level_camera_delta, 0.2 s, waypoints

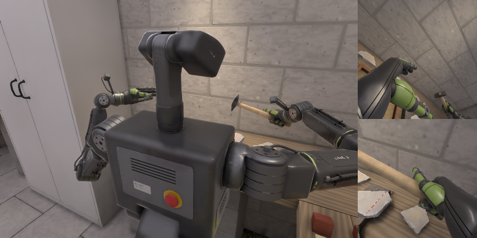R 407 444 888, -37 86 34, 42 -17 89, 0, tips 64 97 77, 22 34 65, 6 35 56, -11 33 52, -28 42 69. L -132 279 941, 99 0 -11, -11 -6 -99, 96, tips 15 12 123, 21 -106 124, 4 -106 125, -13 -107 122, -28 -104 102. Base. Camera 603, -1 41 91, 100 2 0

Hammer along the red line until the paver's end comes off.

R536629487477497461500t501499502i500501497m500503499r500501497l500500498 L502501502500500500500 B500500500
